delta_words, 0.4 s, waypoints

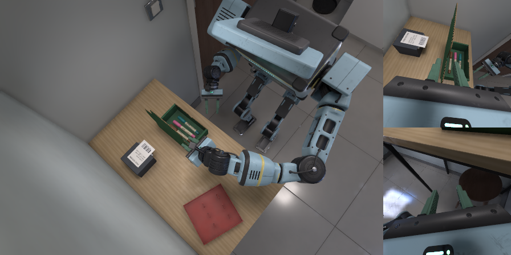R -19 1295 574, -3 57 -82, -100 0 4, 44. L -119 1026 318, -60 58 55, 67 0 74, 29. Base. Camera 2040, -9 93 35, 99 10 0

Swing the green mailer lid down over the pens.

R right 0 L left 43 down 41 away 38 tipaway 0 B500500500
